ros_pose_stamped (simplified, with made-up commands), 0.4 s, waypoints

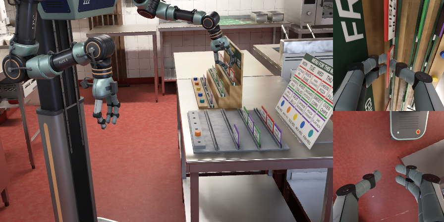R 277 -240 169, 0 0 -100, -2 100 0, 26, tips 0 -22 146, 12 21 147, -12 21 147. L 452 568 176, 31 20 -93, -86 -36 -37, 0, tips 0 9 145, 12 -8 146, -12 -7 147. Base. Camera 896 -1141 594, -39 85 -35, 91 40 -4
right_pose: {position: {x: 0.2771, y: -0.2403, z: 0.1690}, orientation: {x: 0.009, y: -1.000, z: -0.002, w: 0.001}}
right_gripper: {position: 0.0260}
right_thumb: {thumb_x: 0.0000, thumb_y: -0.0221, thumb_z: 0.1455}
right_index: {index_x: 0.0115, index_y: 0.0210, index_z: 0.1465}
right_middle: {middle_x: -0.0115, middle_y: 0.0210, middle_z: 0.1465}
left_pose: {position: {x: 0.4525, y: 0.5679, z: 0.1760}, orientation: {x: -0.820, y: 0.541, z: -0.075, w: 0.173}}
left_gripper: {position: 0.0000}
left_thumb: {thumb_x: 0.0000, thumb_y: 0.0093, thumb_z: 0.1448}
left_index: {index_x: 0.0115, index_y: -0.0075, index_z: 0.1463}
left_middle: {middle_x: -0.0115, middle_y: -0.0070, middle_z: 0.1468}
base: {forward: 0.0000, left: 0.0000, turn_left: 0.000}

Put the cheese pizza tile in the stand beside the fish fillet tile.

right_pose: {position: {x: 0.2768, y: -0.2401, z: 0.1691}, orientation: {x: 0.009, y: -1.000, z: -0.002, w: 0.000}}
right_gripper: {position: 0.0258}
right_thumb: {thumb_x: 0.0000, thumb_y: -0.0226, thumb_z: 0.1461}
right_index: {index_x: 0.0115, index_y: 0.0211, index_z: 0.1462}
right_middle: {middle_x: -0.0115, middle_y: 0.0211, middle_z: 0.1462}
left_pose: {position: {x: 0.4568, y: 0.5744, z: 0.1699}, orientation: {x: -0.839, y: 0.495, z: -0.106, w: 0.198}}
left_thumb: {thumb_x: 0.0000, thumb_y: -0.0002, thumb_z: 0.1401}
left_index: {index_x: 0.0115, index_y: -0.0014, index_z: 0.1440}
left_middle: {middle_x: -0.0115, middle_y: -0.0002, middle_z: 0.1435}
